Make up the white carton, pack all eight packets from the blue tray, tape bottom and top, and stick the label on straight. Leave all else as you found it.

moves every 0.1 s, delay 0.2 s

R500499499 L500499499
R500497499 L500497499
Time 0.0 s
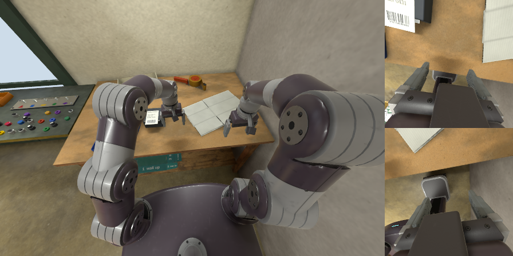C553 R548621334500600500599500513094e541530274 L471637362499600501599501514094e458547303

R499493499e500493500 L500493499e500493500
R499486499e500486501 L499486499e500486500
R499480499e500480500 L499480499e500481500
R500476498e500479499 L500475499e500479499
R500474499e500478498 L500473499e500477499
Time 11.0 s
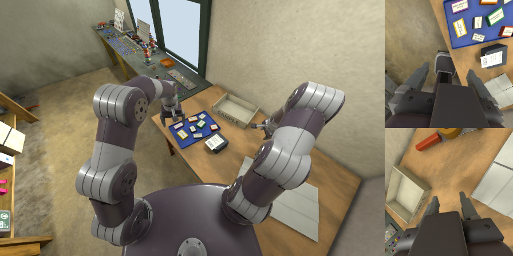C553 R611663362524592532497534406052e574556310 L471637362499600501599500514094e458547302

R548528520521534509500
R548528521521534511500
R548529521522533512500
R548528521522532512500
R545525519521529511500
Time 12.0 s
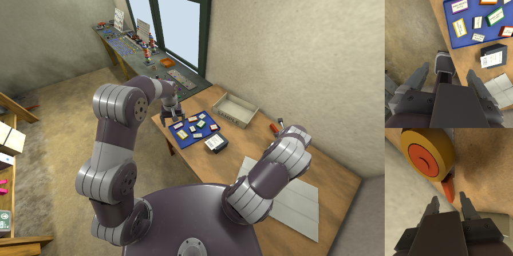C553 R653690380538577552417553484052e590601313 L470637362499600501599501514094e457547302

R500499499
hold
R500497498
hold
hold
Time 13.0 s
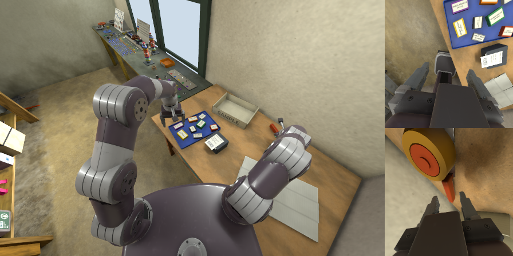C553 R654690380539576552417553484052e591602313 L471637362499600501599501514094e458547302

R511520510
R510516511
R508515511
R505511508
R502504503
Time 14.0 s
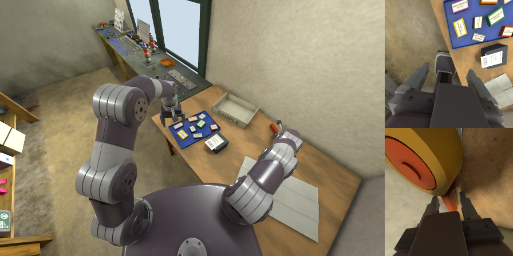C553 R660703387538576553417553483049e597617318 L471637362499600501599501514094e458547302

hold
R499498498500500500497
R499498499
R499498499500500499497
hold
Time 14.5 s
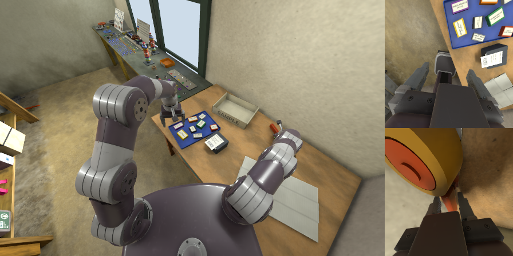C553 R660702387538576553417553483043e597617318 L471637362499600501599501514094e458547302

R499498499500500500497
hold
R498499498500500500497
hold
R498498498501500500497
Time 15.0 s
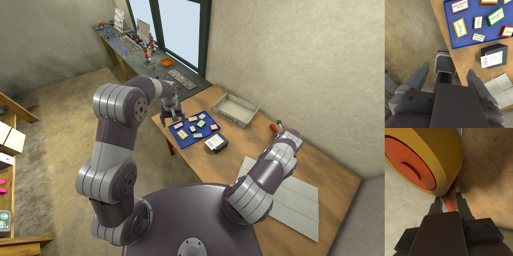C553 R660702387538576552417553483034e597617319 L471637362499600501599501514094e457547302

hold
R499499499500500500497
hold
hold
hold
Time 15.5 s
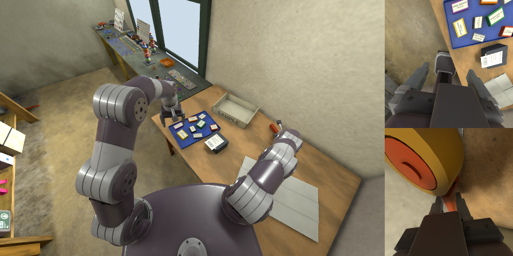C553 R660702387538576553417553483033e597617319 L471638362499600501599501514094e458547302

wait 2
R495499494500497500500
R488499487500490500500
R482499481500485499500
R479499479500483499497
R476500479500482500500
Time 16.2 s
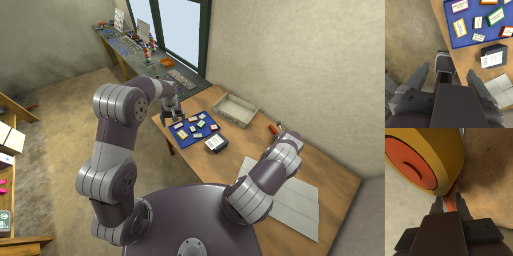C553 R656702383531576557420553473033e595617313 L471638362499600500599501514094e458547302

R474500480500481500500e497496483 Le500502501
R472500480500480500497
R472501482500480500500
R471501483500480500500
R469501484499480500500
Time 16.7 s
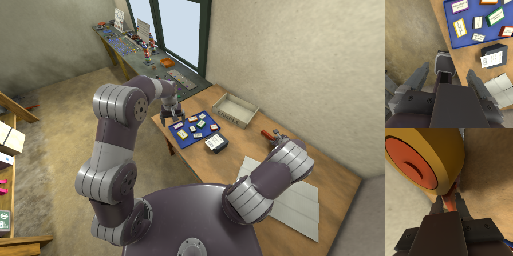C553 R643702373510576565434554447032e593615304 L471637362499600501599501514094e458547302

R468501486499480500500
R467501487500480500500
R466501489500480500500
R465501490499481501500e500493502 Le500501500
R463501491499480501500e500493504
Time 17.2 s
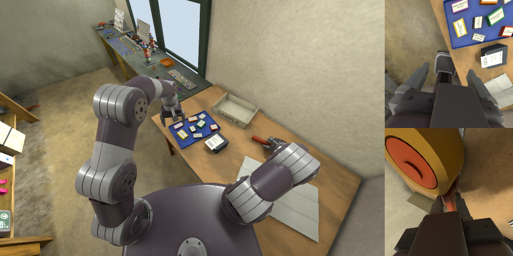C553 R627702366487576564457554427032e591612300 L471637362499600501599501514094e458547303

R462501493500480500500
R462501494500480500500
R465502495500482500500
R468502496500484500500e497496508 Le500501500
R469502497500486501500e499493510 Le500502500
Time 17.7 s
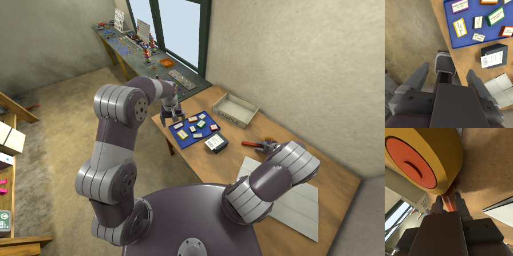C553 R607702363464576554488554416032e589609302 L471638362499600501599501514094e458548303

R476502498500489501500e499495509 Le500502500
R486502499
hold
hold
hold
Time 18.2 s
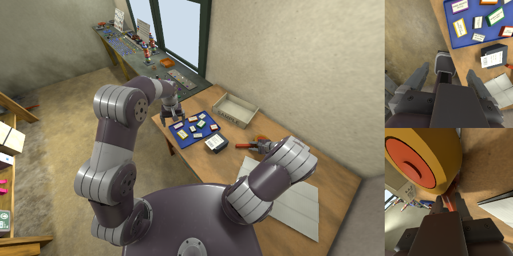C553 R600702363458576549498554416032e588606305 L471637362499600501599501514094e458548303

R498502498499500500520
hold
hold
R499498499
hold
hold
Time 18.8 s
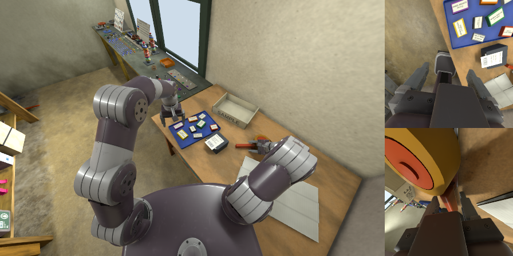C553 R599702362457576549498553415052e588606305 L471637362499600501599501514094e458548302

R503493496 L504509500500510500500
R509483489e509483497 L512525503500528499500e504506505
R512474488498500498500e508470497 L518537505500541498460e512522517
R511467494494501495500 L521540506500546498460e513527519
R509466504488502490488 L520541506501546498463e514528518
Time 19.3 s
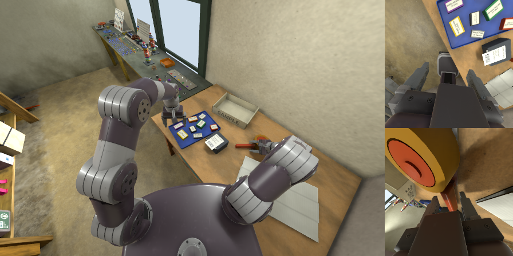C553 R602697359459577548498552415052e590599304 L475647364500600500598500478077e460553307

R507465515482503485500 L520540506502546498500e514527518
R506472520479504483500e488479514 L520541506502545498500e514529517
R507483522478504481500 L521541506502545497500
R507497522478505480500 L521541506502546497500
R507508523479505480500 L521539506503546498500
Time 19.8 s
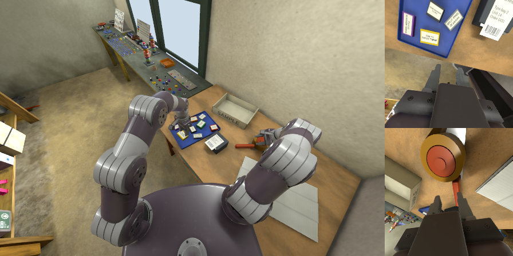C553 R607683366480594526502527404040e581584313 L486667367503600499555498417040e468569316

R506511517484504483500 L516532504503537498500
R503506508492502490500 L508515502502518498500
L501502499501504499500
Re502496504 Le500502500
hold
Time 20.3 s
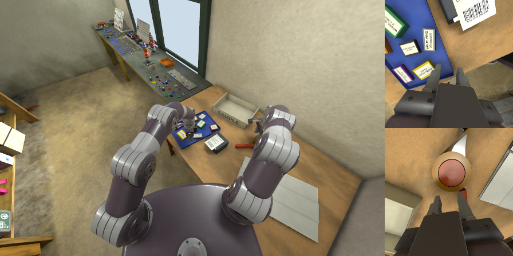C553 R610686374507600500499500400040e575590324 L494682369505600499500499400040e472580319

hold
hold
hold
hold
R498497498 L498497498
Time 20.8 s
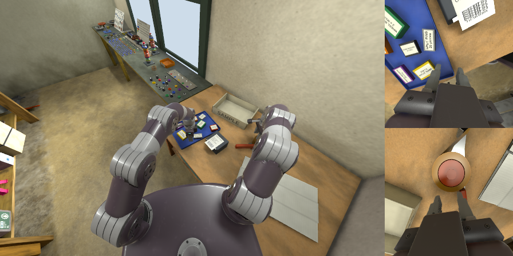C553 R610686374507600500500500400040e576589325 L494683369505600500500500400040e472581320

hold
hold
hold
hold
B499500499
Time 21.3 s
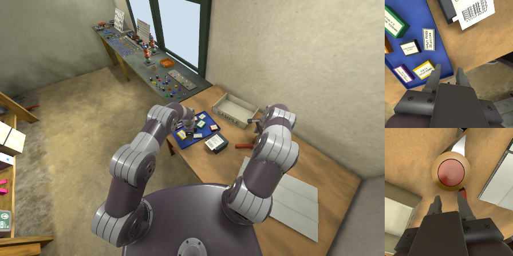C553 R610686374507600500500500400040e575589325 L493682369505600500500500400040e472580320

B492500489
B480501472
B469502456
L501496493 B464502449
B466501453
B476500467
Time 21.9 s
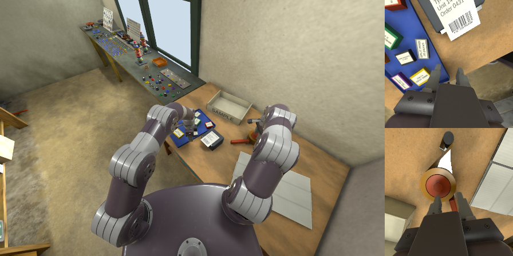C553 R610686372507600500500500400040e578588319 L494682368505600500500500400040e474579316

B490500483
B496498486
B493494474
B487491456
B482488443
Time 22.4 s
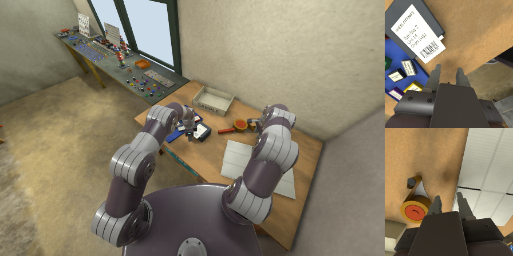C553 R610686374507600500500500400040e578589323 L494683369506600499500499400040e475580319

B479487437
B480487438
B483489445
B487492459
B493495476
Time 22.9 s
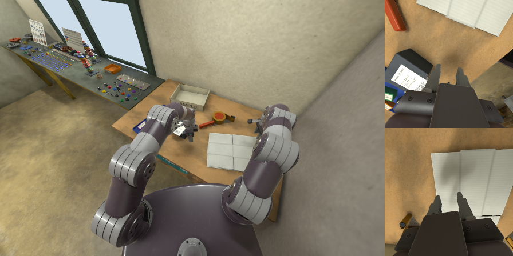C553 R609686374506600500500500400040e576588324 L493682369505600500500500400040e473580320

hold
hold
hold
hold
hold
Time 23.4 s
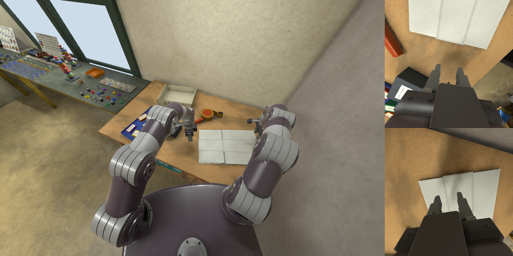C553 R610686374507600500500500400040e576589325 L493682369505600500500500400040e472580319

hold
hold
hold
R516506491500501500500 L508522500500502500500
R533514481500502500500 L516540500500504500500
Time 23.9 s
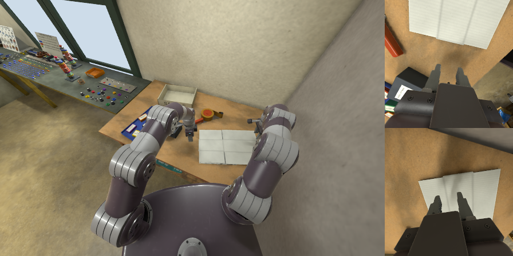C553 R610686374507600500500500400040e575589325 L493682369505600500500500400040e472580320

R540518478500502500500 L512531499
R537516480501502500500 L504510499
R522508486
R506501494 L498499498
hold
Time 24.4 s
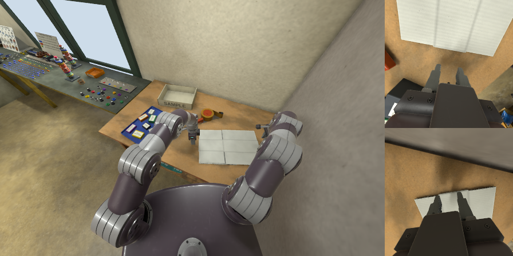C553 R626694365506600500496500400040e585596321 L498694369505600499496499400040e475590322

hold
hold
hold
L500499499
L500499499
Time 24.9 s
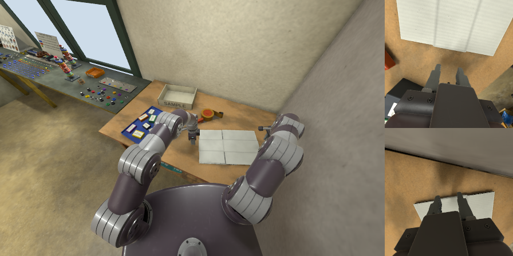C553 R627694365506600500496500400040e586596321 L498694369505600499496500400040e475590322

hold
hold
R499510501 L503512501
R498522502499500500500 L506524502
R497526501 L506527502501500500500
R497523501 L504524501
